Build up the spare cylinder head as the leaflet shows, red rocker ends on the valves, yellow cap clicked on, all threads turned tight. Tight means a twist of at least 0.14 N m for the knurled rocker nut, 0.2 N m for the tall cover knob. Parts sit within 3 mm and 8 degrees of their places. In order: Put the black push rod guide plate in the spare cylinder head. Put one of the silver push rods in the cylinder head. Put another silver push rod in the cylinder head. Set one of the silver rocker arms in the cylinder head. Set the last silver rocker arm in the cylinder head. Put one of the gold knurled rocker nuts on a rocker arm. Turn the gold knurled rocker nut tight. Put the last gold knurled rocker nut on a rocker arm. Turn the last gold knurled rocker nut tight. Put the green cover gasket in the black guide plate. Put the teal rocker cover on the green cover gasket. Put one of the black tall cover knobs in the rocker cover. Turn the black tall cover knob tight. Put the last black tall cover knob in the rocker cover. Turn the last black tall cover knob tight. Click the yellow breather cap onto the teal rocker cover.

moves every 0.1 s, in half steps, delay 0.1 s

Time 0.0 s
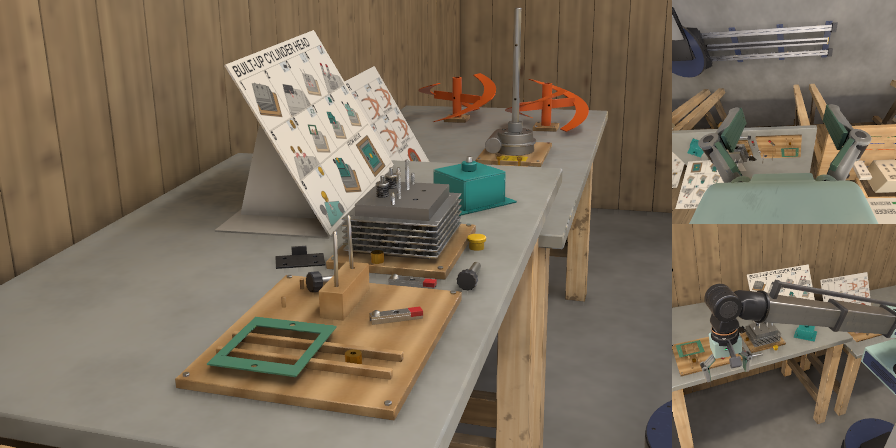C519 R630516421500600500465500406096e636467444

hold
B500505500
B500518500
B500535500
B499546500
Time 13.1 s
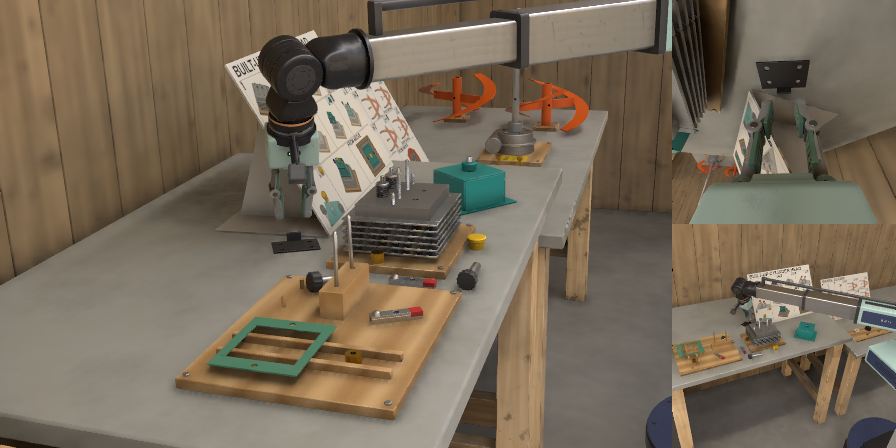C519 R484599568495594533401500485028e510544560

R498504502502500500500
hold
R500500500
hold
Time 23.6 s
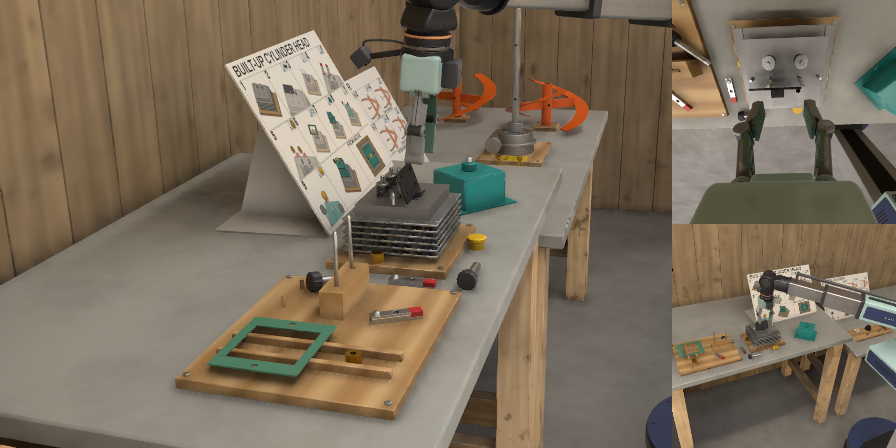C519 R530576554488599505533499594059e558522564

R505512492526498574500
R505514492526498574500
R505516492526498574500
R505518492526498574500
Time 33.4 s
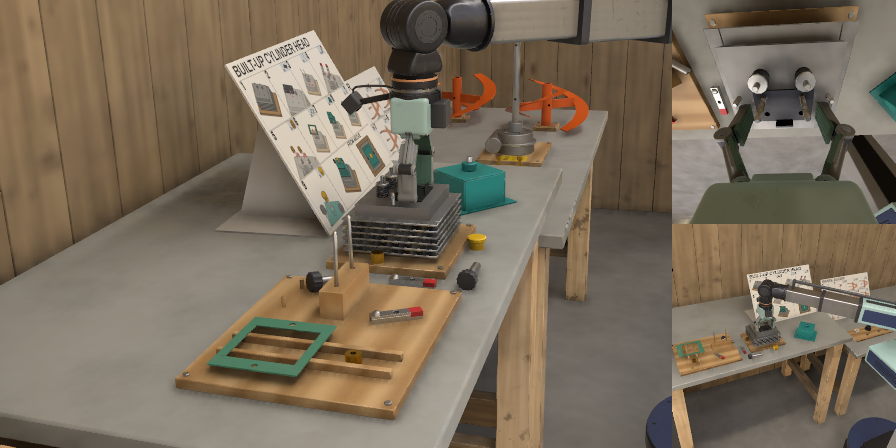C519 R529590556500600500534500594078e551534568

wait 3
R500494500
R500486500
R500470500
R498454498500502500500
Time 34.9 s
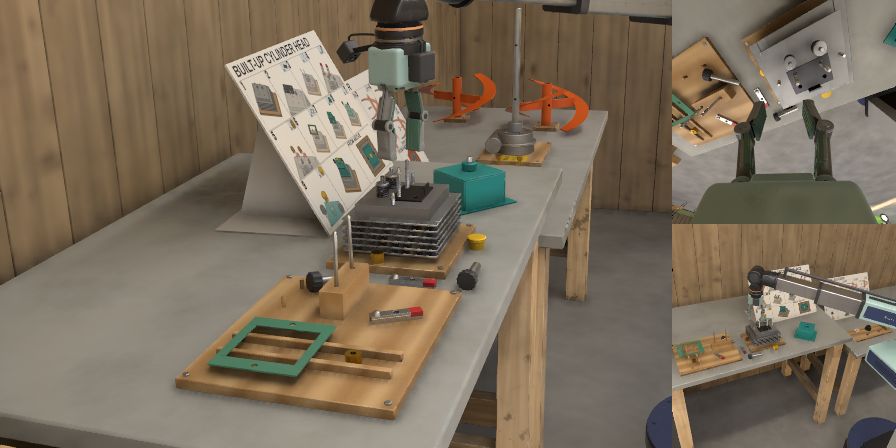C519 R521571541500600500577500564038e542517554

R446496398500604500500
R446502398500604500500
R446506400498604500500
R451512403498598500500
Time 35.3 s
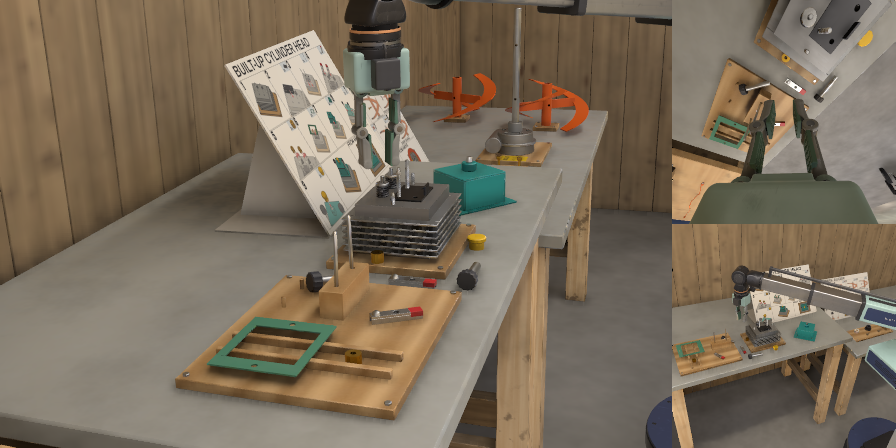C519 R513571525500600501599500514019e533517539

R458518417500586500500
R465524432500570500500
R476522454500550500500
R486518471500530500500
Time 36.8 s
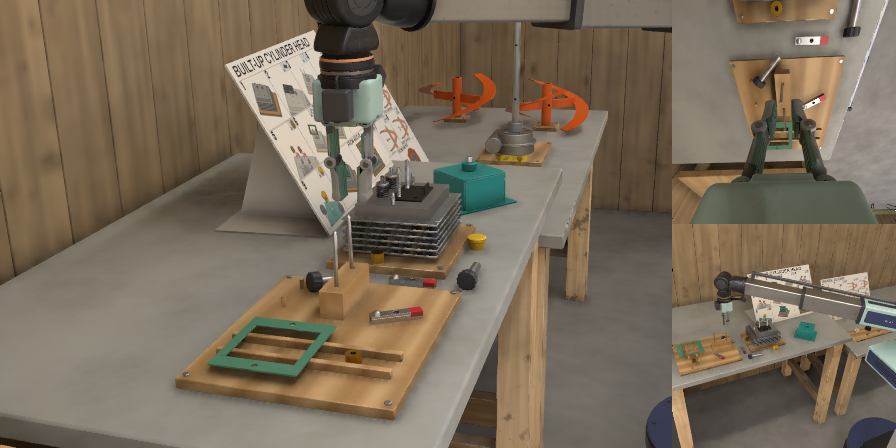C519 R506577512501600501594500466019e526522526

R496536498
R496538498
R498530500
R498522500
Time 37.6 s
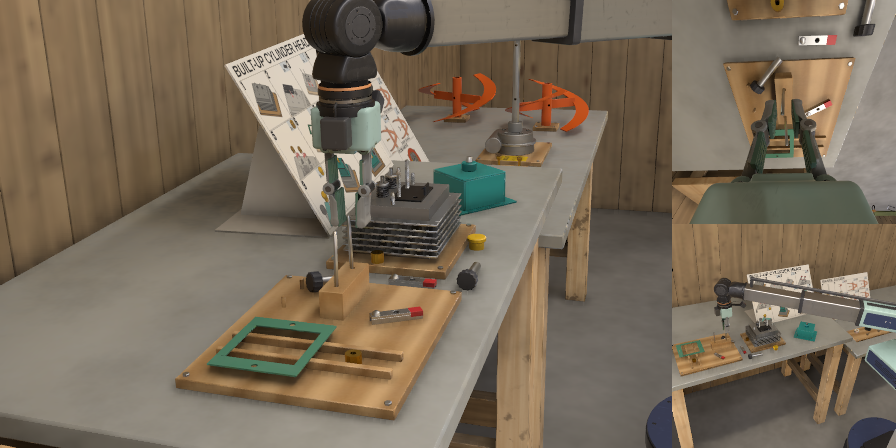C519 R505584511501600501594500466019e525529526

R500500500
hold
hold
hold
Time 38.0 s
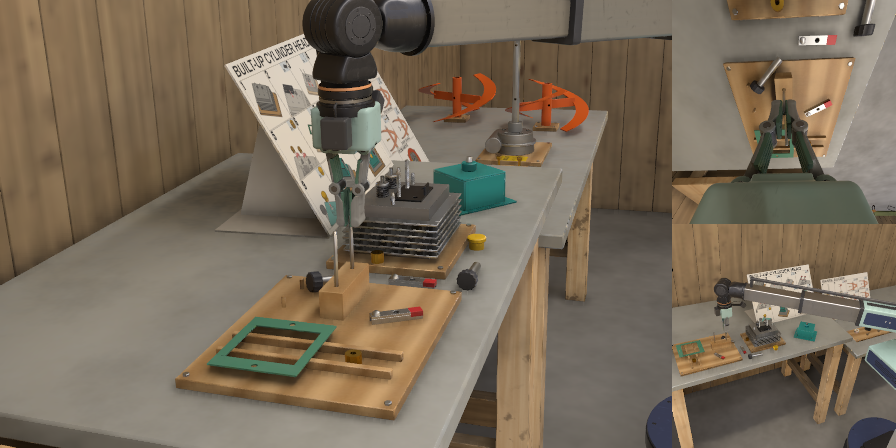C519 R505584511501600501594500466004e525529526

hold
R500494500
R500484500
R500468500
R500454500
R502438504500494500500
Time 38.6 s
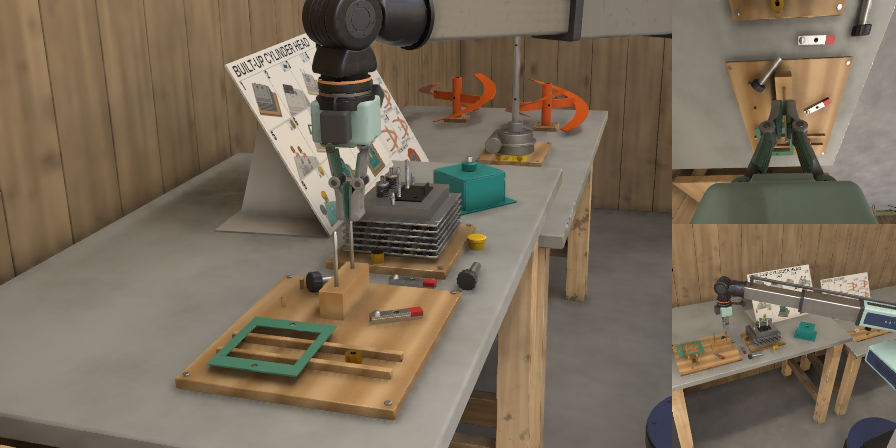C519 R505581511500600500594500466004e525525526

R507428512498488500500
R514424525498470500500
R523430542498452500500
R535438560500430500500
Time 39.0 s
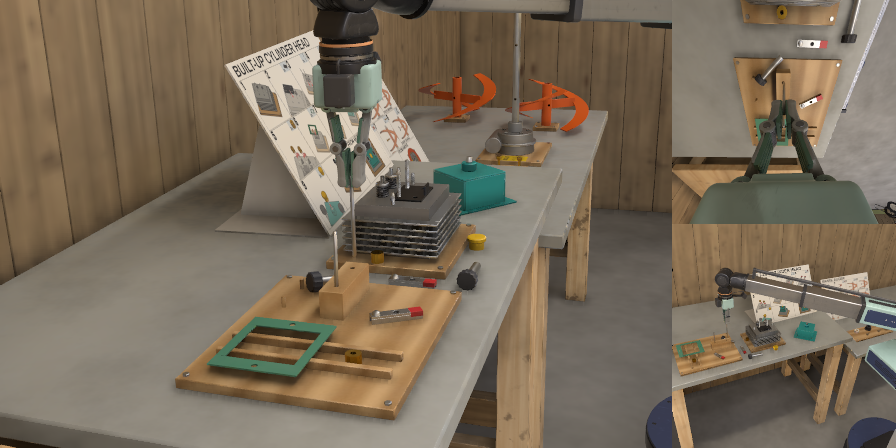C519 R507569514500600500598500478004e527515529

R544448575500414500500
R551456584498402500500
R553462590498396500500
R553468592498392500500
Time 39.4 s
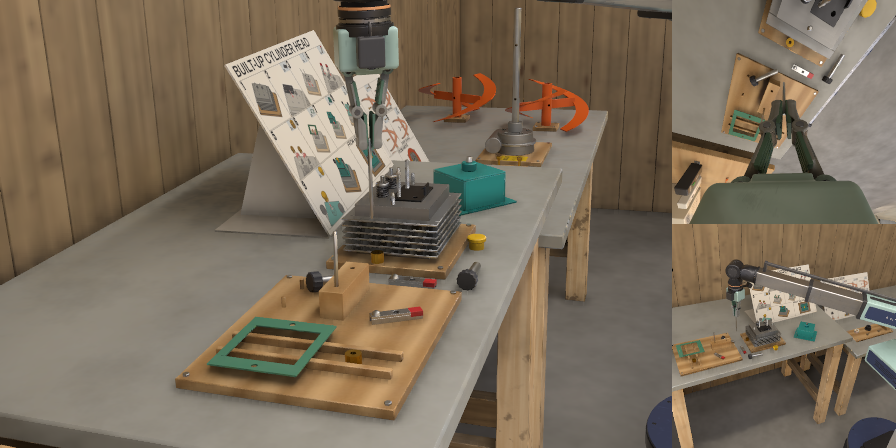C519 R514562527500600499596500527004e534509541

R553472592500392500500
R553476592500392498500
R551484590500396498500
R546494579500408498500
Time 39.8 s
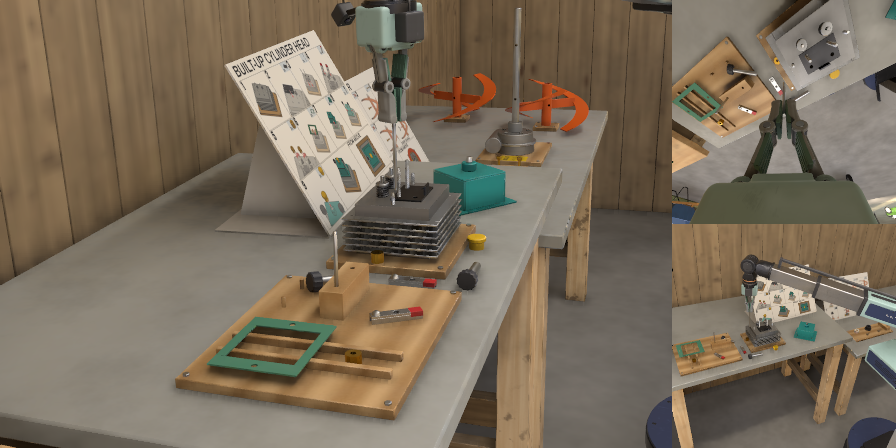C519 R522558541501600499566500575004e542506555

R537502563500424498500
R525508544500448500500
R516510527500466500500
R509508513
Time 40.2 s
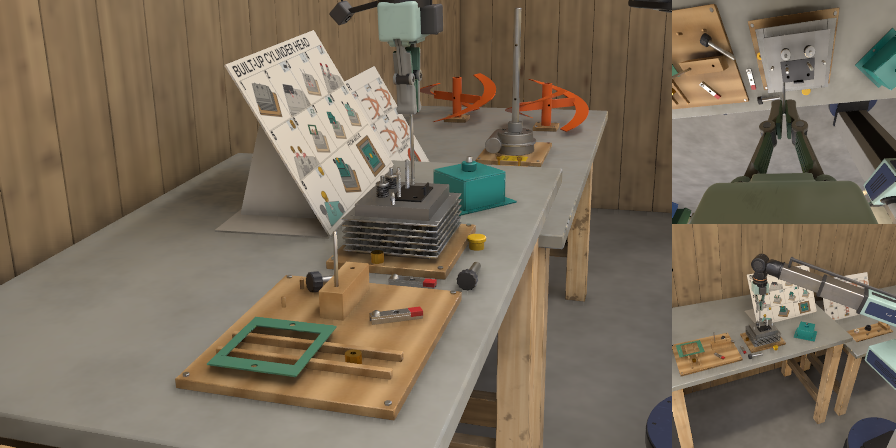C519 R527558550502600499537500593004e547506562

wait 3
R500502500
hold
hold
R500500500
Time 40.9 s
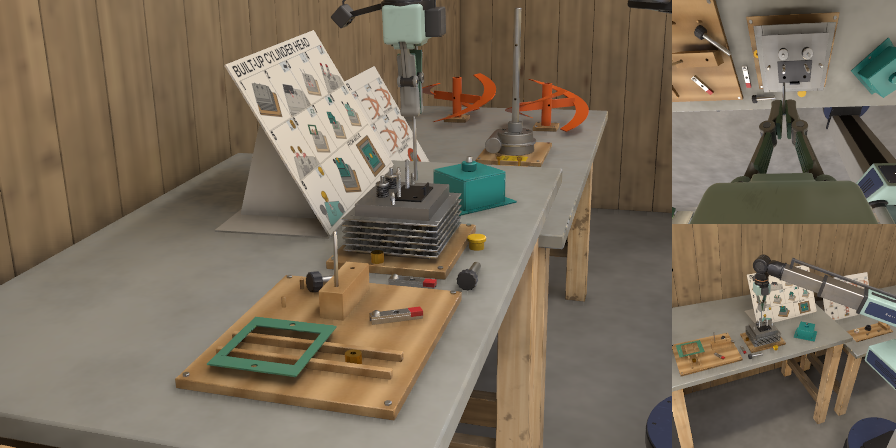C519 R527559550502600499534500594004e547507563

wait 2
R500504500
R500510500
R500518502500500502500
R500526502502500504500
R500532502
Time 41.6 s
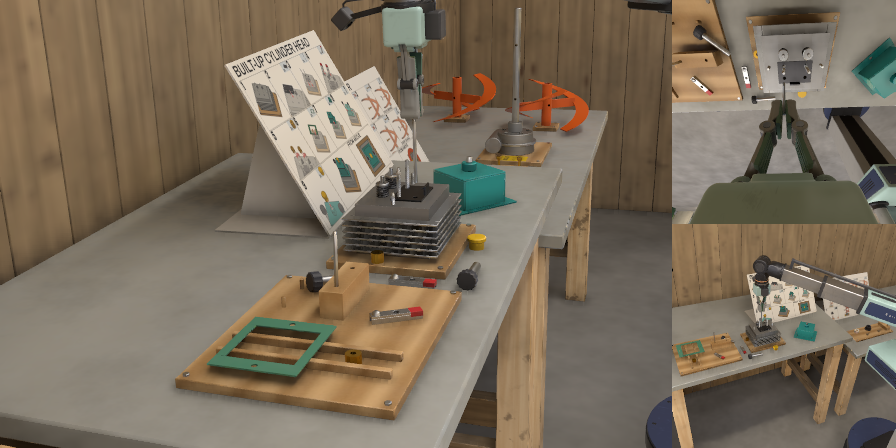C519 R527561550502600499534500594004e548509563

R500536500
R500542500500500502500
R500548500
R500558500
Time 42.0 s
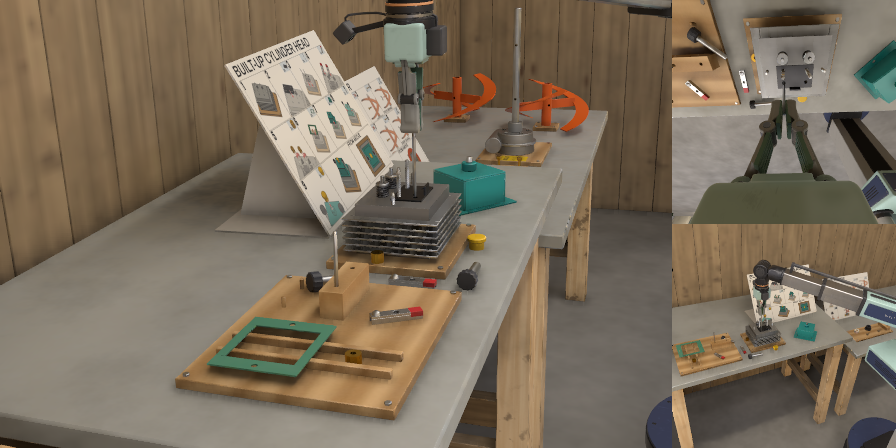C519 R527566551500600500534499594004e548513563

R500566500
R500568500
R500566500
R500556500
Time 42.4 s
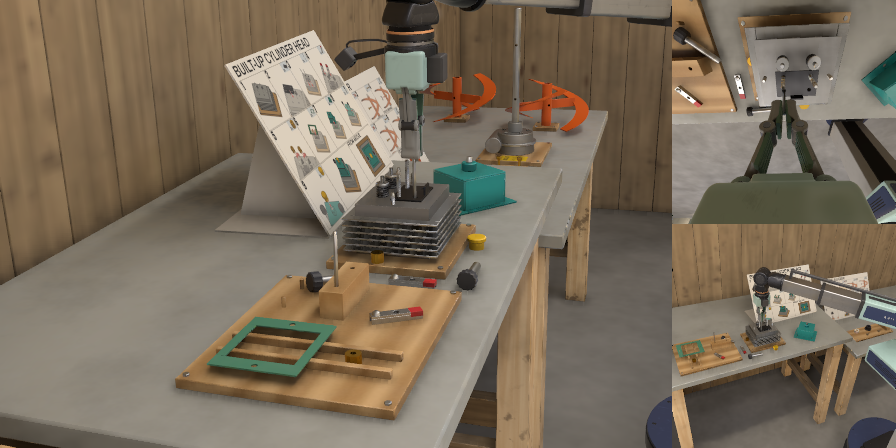C519 R527575551500600500534500594004e549521563

R500544500
R502530500
R502518500
hold
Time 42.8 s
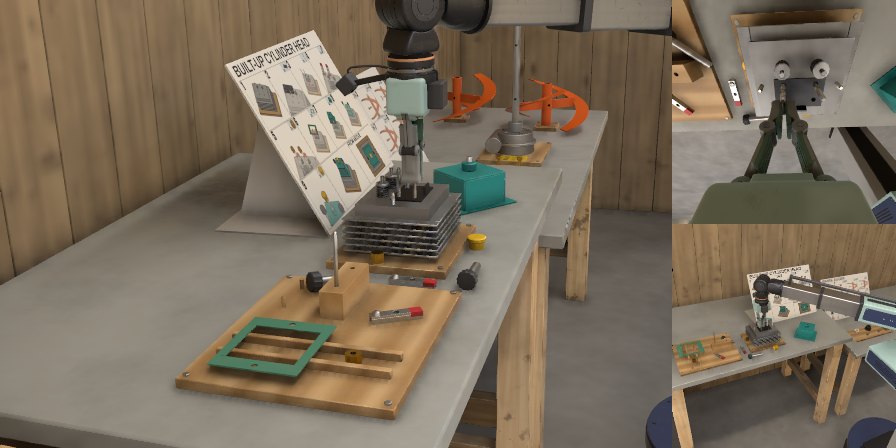C519 R527584551500600500534500594004e549529563

R500504500
hold
hold
hold
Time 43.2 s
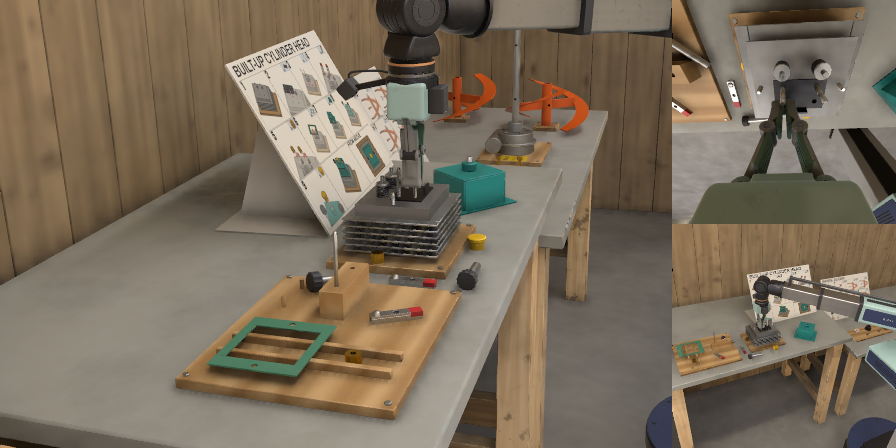C519 R527584551500600500534500594004e549529563

R500500500500500500510
R500500500500500500509
hold
hold
hold
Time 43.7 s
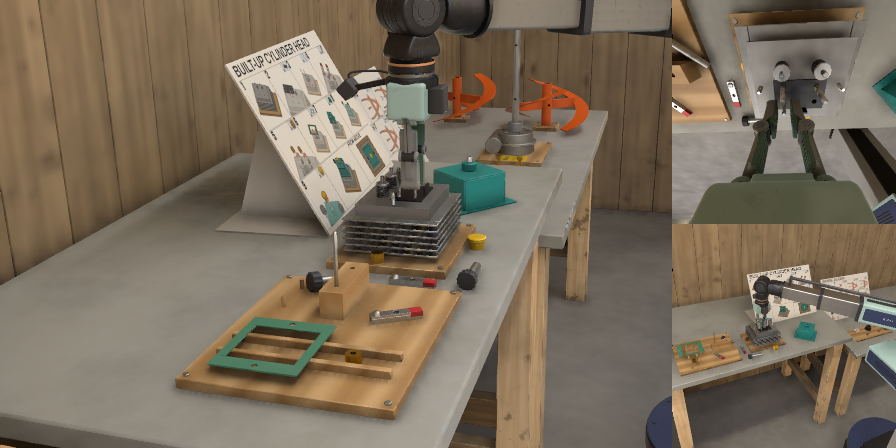C519 R527584551500600500534500594015e549529563

hold
hold
hold
hold
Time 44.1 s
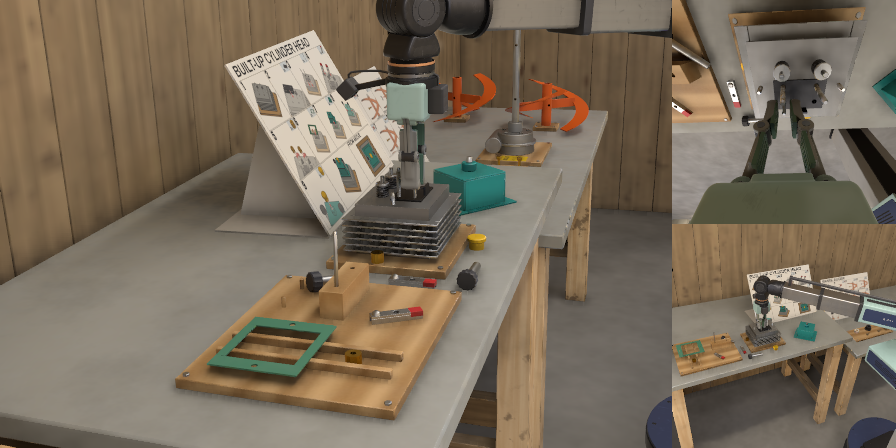C519 R527584551500600500534500594015e549529563

hold
R500492500
R500484498
R498466494500506500500
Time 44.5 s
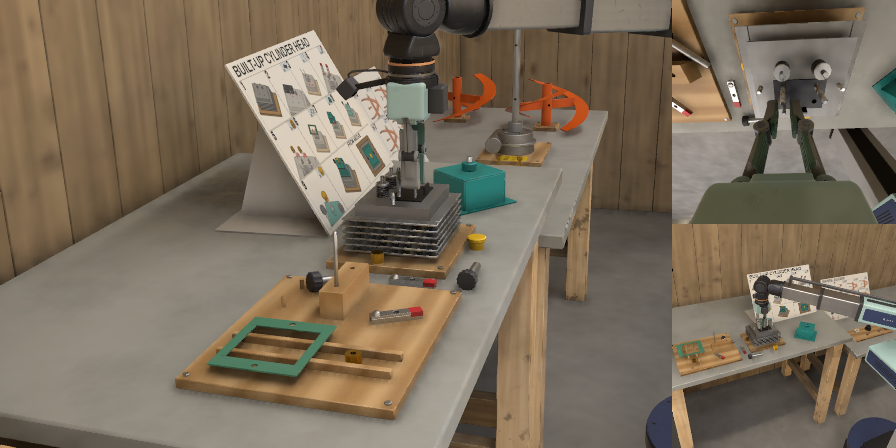C519 R527584551500600500534500594015e549529563

R493450484500512500500
R481438467500528500500
R470436444500546500500
R456446419500570500500
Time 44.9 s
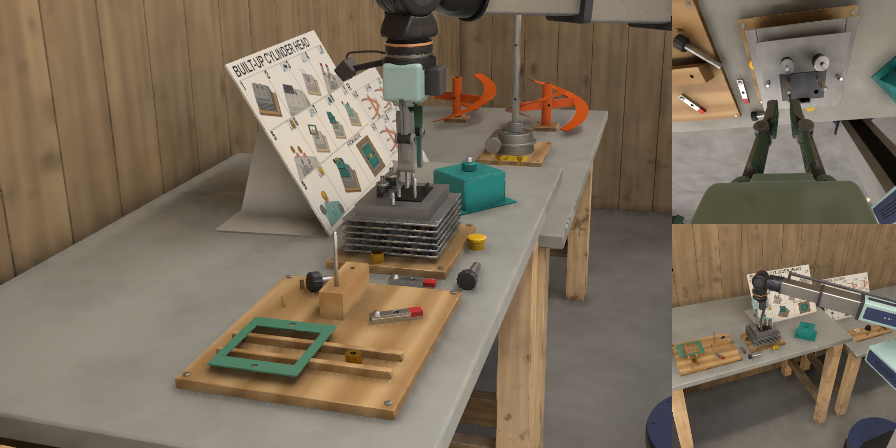C519 R525575546500600500545500589015e547521559

R446460396500588500504
R439478380500602500500
R434490371500608500500
R432498369500612500500
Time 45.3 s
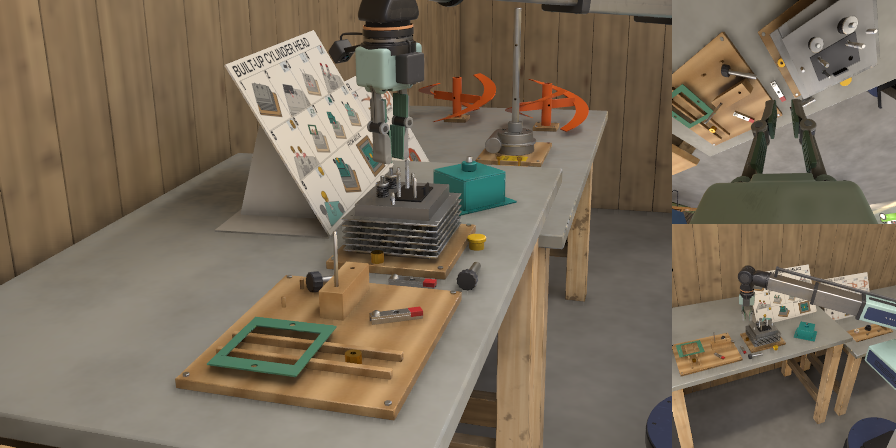C519 R518570532500600500578500563019e540517548

R432504369500612500500
R432510373500610500500
R437514380498604500500
R446520396498590500500
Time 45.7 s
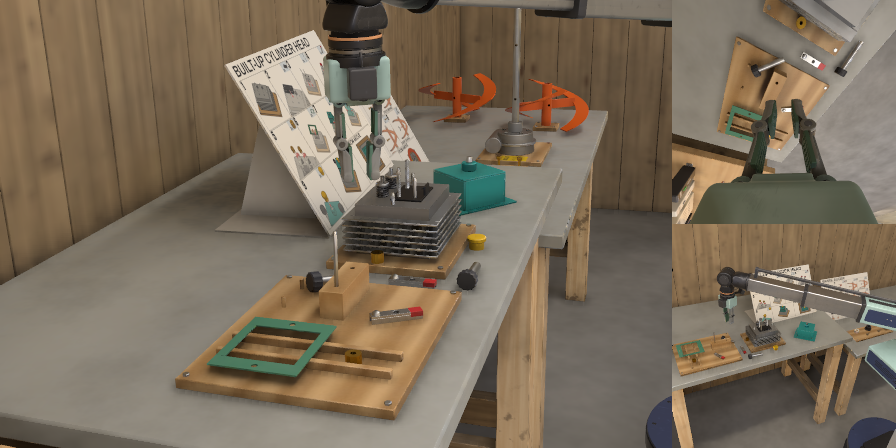C519 R506571509500600501600500501019e526517524

R458524417498572500500
R472524444500550500500
R483520465500530500500
R491514483
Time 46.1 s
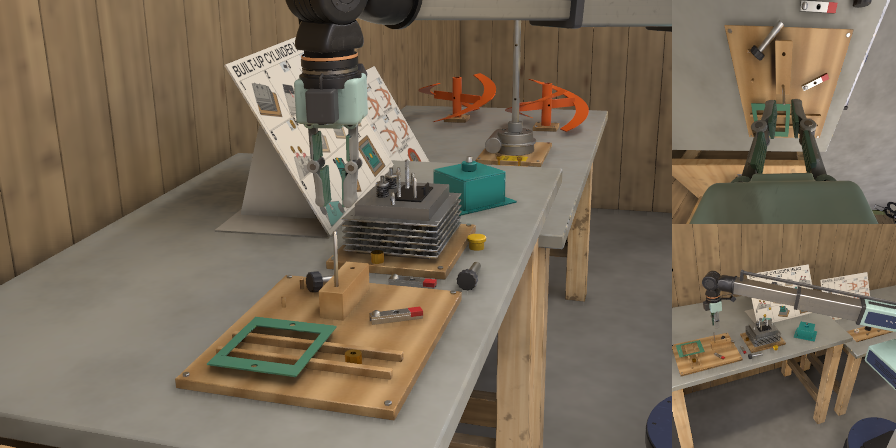C519 R500575498501600500595500469019e520520513

hold
hold
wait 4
R500504500
R500512500
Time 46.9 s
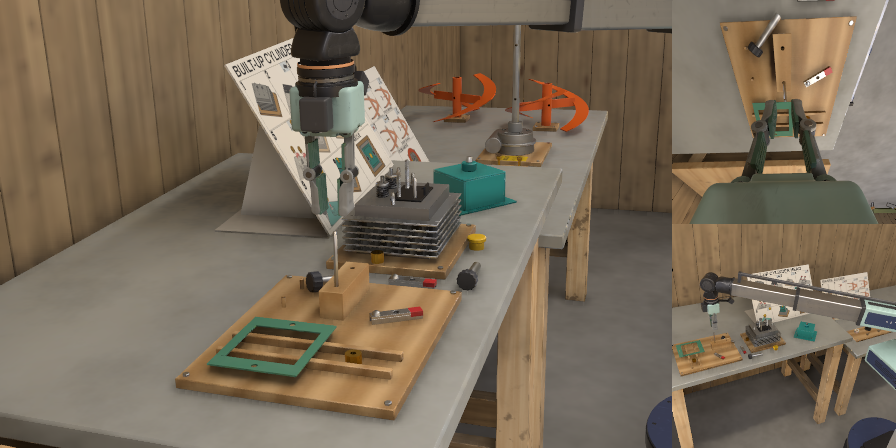C519 R500576497500600500594500466019e519521513

R500522498
R500532498
R500536498
R500536500
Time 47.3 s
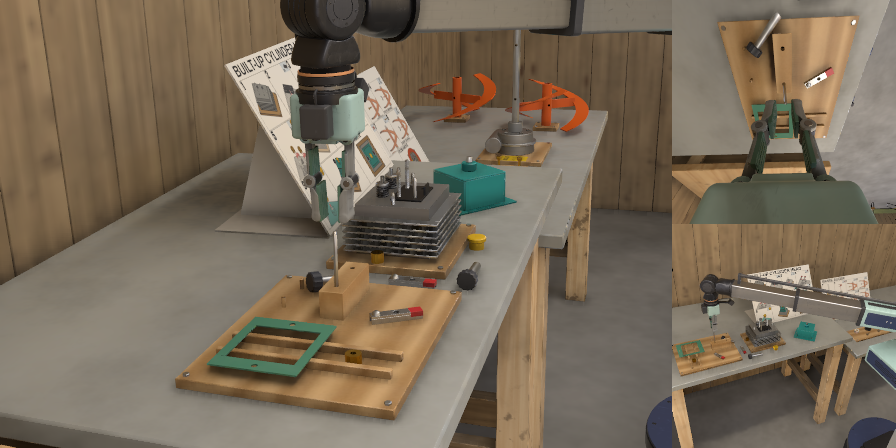C519 R500579497500600500594500467019e519525512

R500530500
R500524500
hold
hold
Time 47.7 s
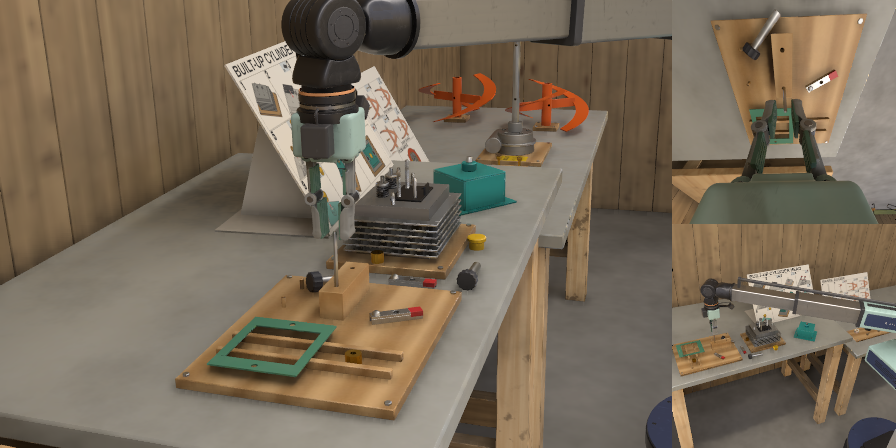C519 R500584497500600500594500467019e519528512

hold
R500500500500500500481
hold
hold
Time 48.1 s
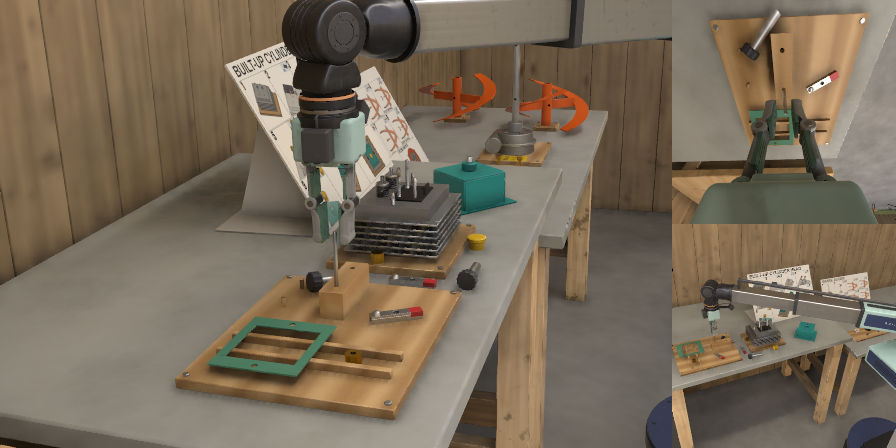C519 R500584497500600500594500467018e519529512

hold
hold
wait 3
R500494500
R500484500
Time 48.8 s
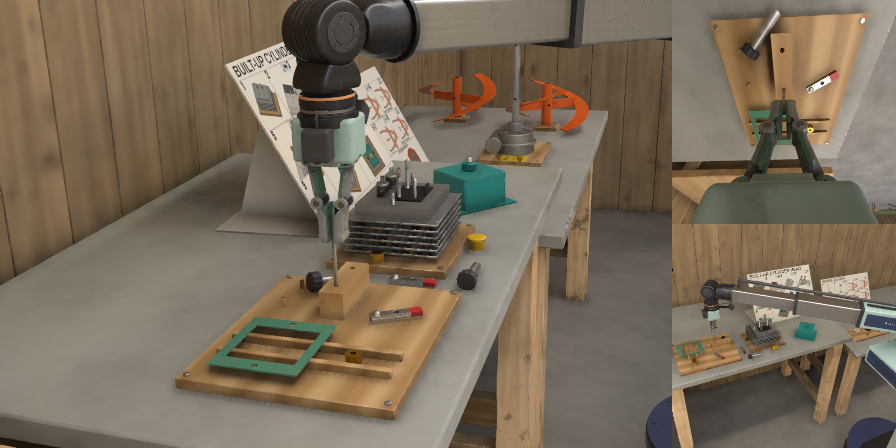C519 R500584497500600500594500467004e519529512

R500468500
R500454500
R502440504500498500500
R507428512500494500500
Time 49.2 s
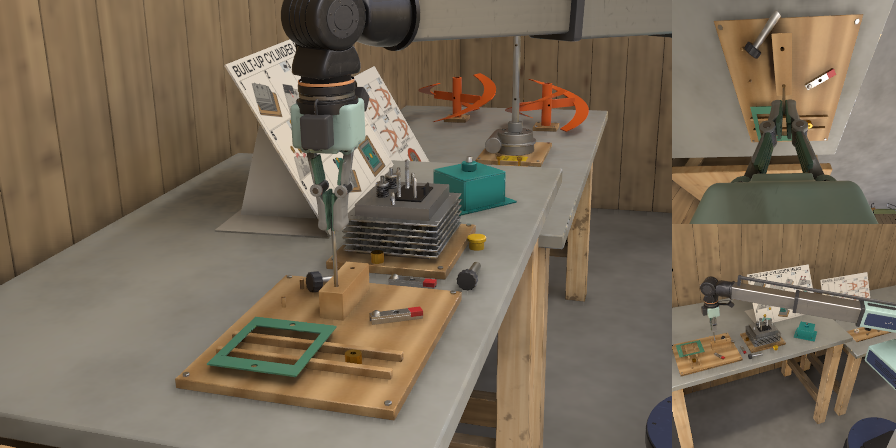C519 R500579497500600500594500467004e519525512

R514424531500482500500
R524428550500470500500
R538438575500456500500
R549444595500444500500
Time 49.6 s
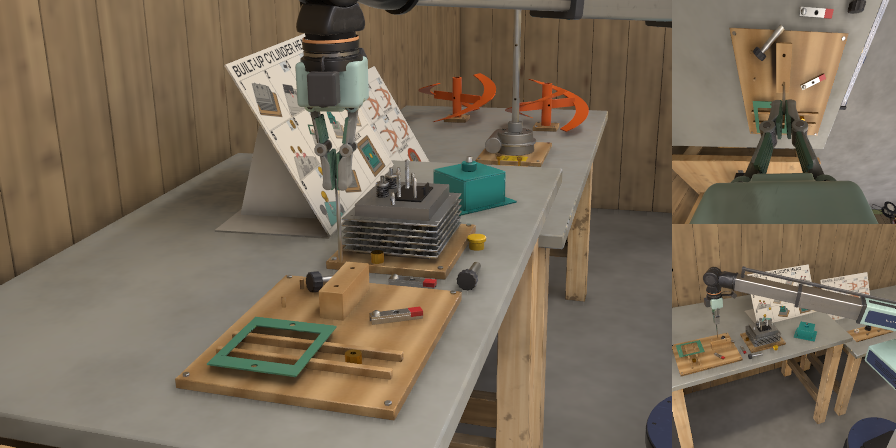C519 R503567504500600500598500479004e523513519

R557454612500434500500
R559458622498430500500
R562462626500426500500
R564464626500426500500
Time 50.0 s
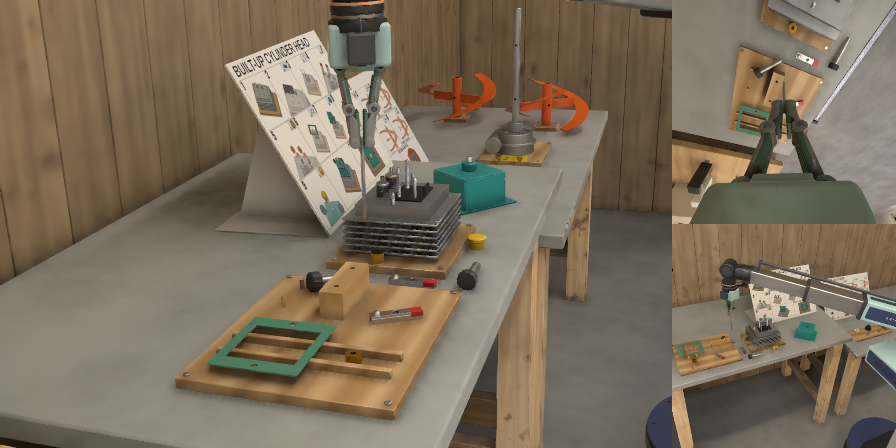C519 R512560522500600499599500516004e532507536

R564466626500424500500
R564466626500426498500
R562472626500426498500
R559478622500428500500
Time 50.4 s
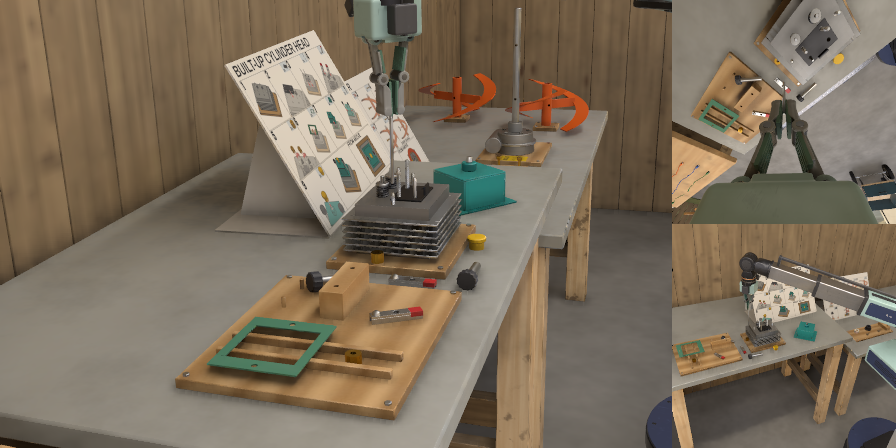C519 R521555541501600499585500553004e542503555

R554492610500434500500
R549508597500442500500
R537522571500456500500
R526530550500470500500
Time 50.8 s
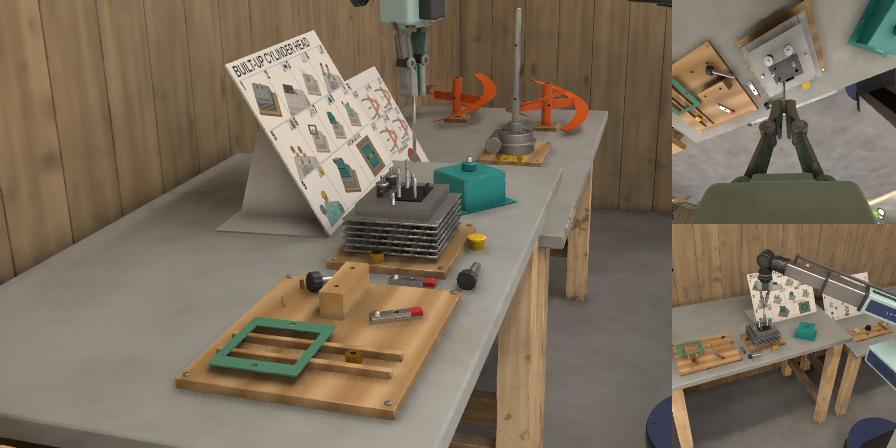C519 R529554556501600499565500576004e549502567

R514530529
R507526514502492500500
R502516506
hold
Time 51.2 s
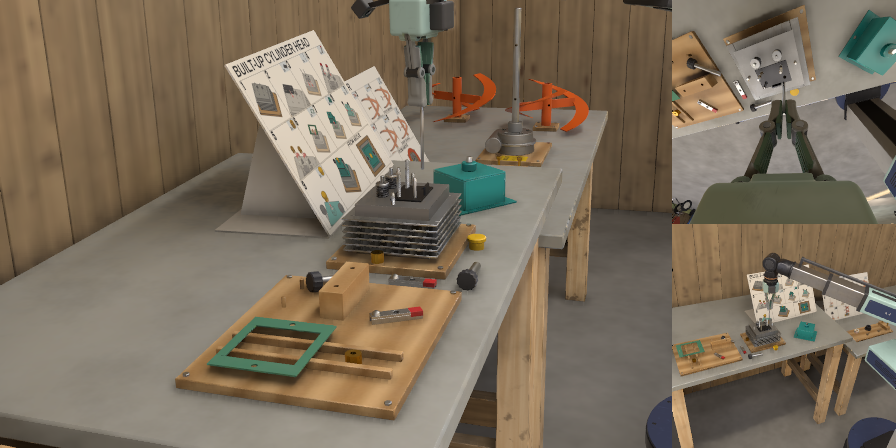C519 R531558561501600499557500582004e552506573

hold
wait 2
R500504500
R500510500
R500520500
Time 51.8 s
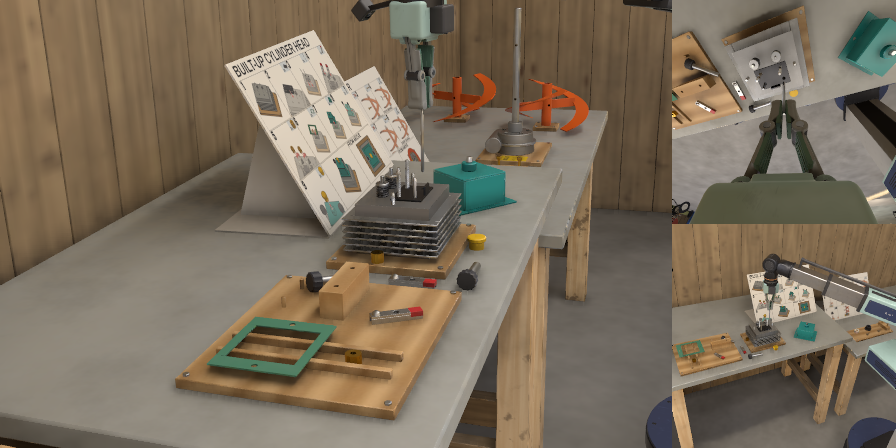C519 R531559561501600500557500582004e552508573

R502528498
R502532498
R502536498
R500542500
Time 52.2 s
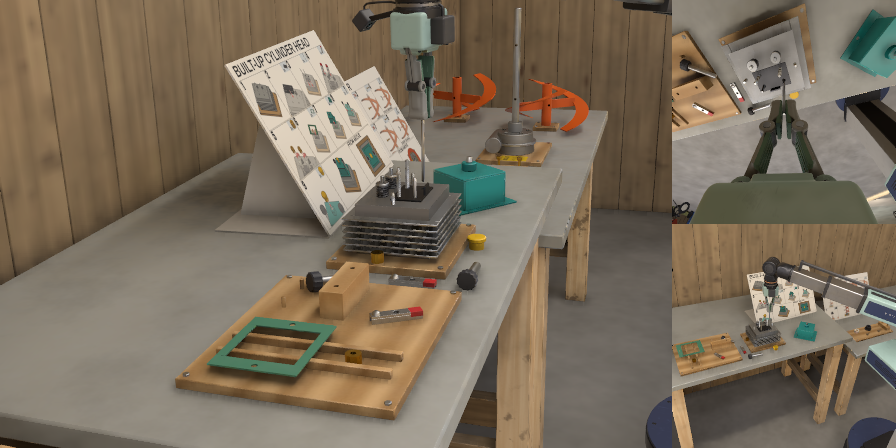C519 R531563561501600500557500582004e552510572

R500548500
R500558500
R500566500
R500570500
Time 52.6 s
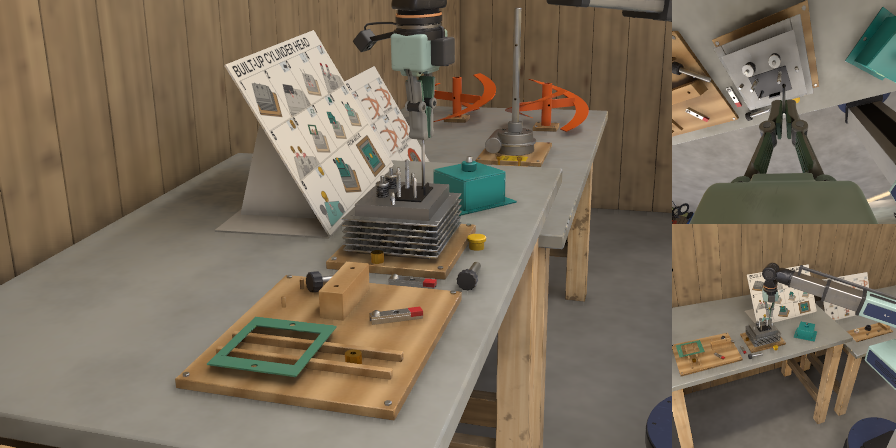C519 R531571561501600500557500582004e553517572

R500566500
R500556500
R500544500
R500530500
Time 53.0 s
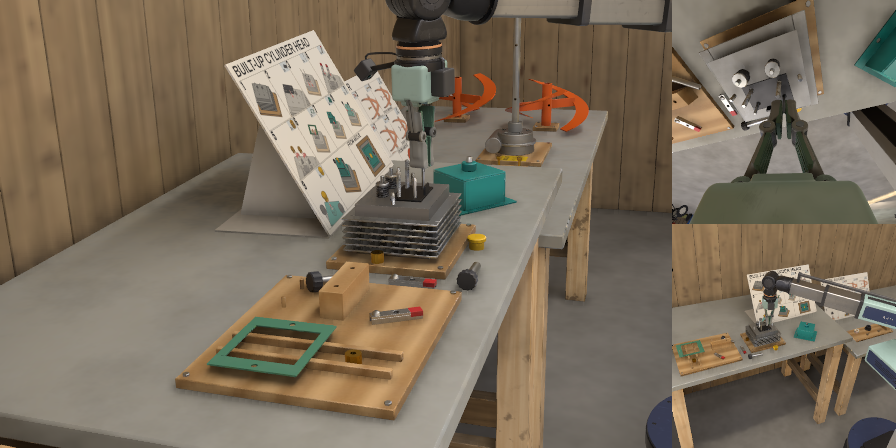C519 R531581561501600500557500582004e553526573

R500518500
R500510500
hold
R500502500
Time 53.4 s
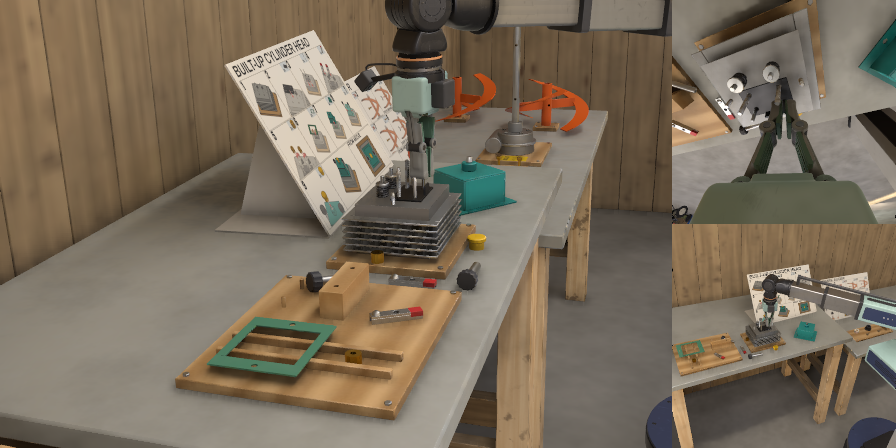C519 R531584561501600500557500582004e553529573

hold
hold
R500502500500500500510
R500502500500500500509
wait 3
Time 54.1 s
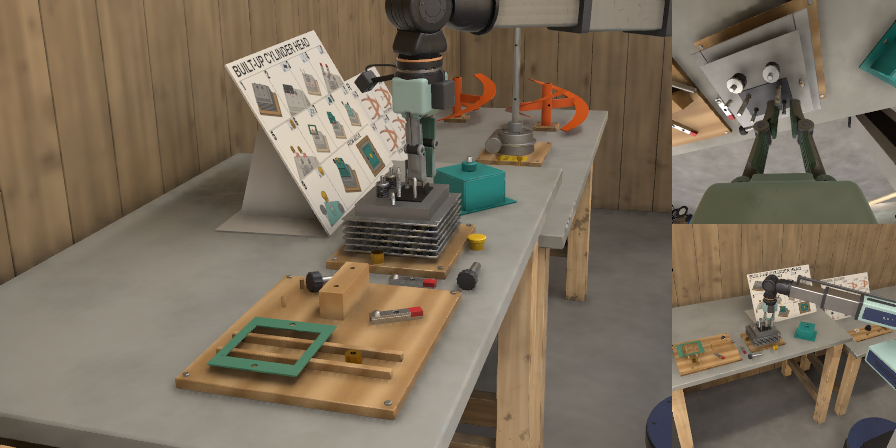C519 R531585561501600500557500582015e553529573

hold
hold
hold
R500492500
R500482498
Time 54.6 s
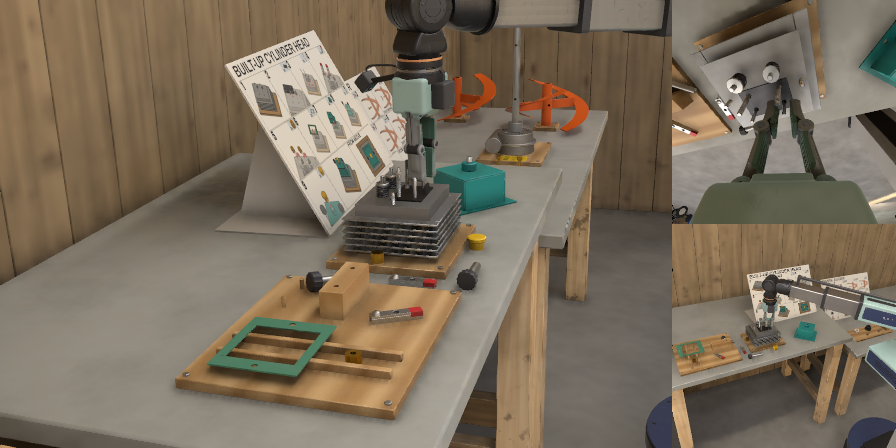C519 R531584561501600500557500582015e553529573

R499466492500506500500
R497452482500516500500
R493448462500536500500
R487454441500558500500
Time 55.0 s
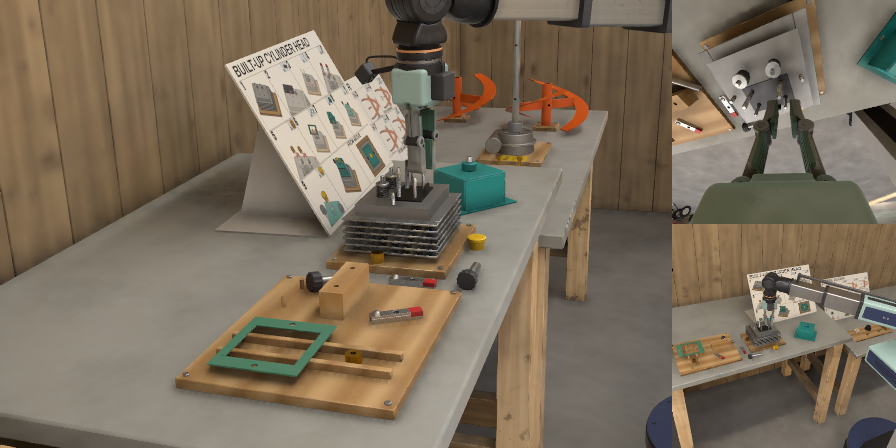C519 R531580560501600500559500580015e553526572

R484474415500580500500
R480494399500598500511
R477516387500608500500
R477530381500614500500
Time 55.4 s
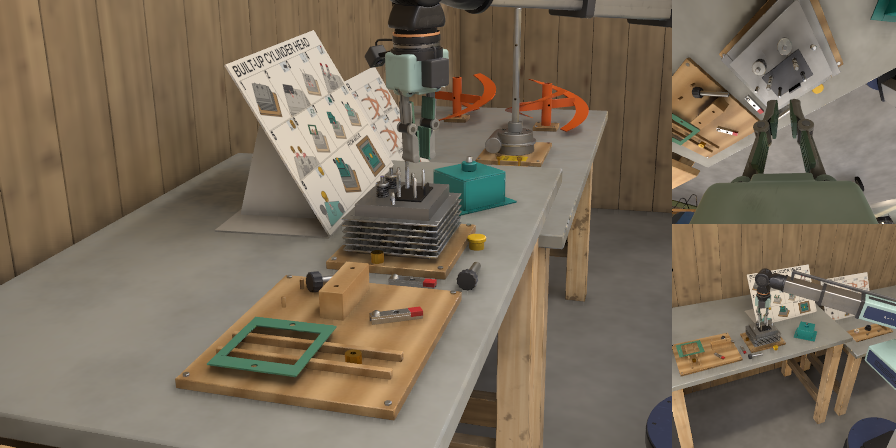C519 R529575547500600500588500547015e549521558

R477536379500616500500
R477538379500616500500
R477540379500616500500
R477542379500616500500
